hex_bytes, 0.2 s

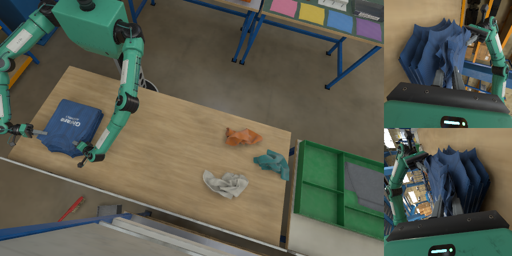R -838 1239 428, 93 37 -4, -38 93 -6, 18. L -638 1235 369, -81 37 45, -29 -92 26, 18. Base. Camera 2123, 7 93 37, 100 -8 0

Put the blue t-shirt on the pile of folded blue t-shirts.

800800800800800800BF9800800800800800800BE3800800800
